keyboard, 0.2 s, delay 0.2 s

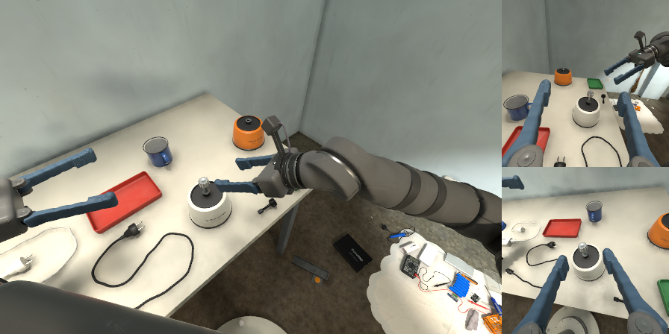R -41 397 325, -71 57 42, 53 4 84, 65. L -298 336 270, 76 16 63, 63 3 -78, 124. Camera 624, 0 75 66, 100 0 0

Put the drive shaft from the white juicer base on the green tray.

R> a4 f4 w1 q1
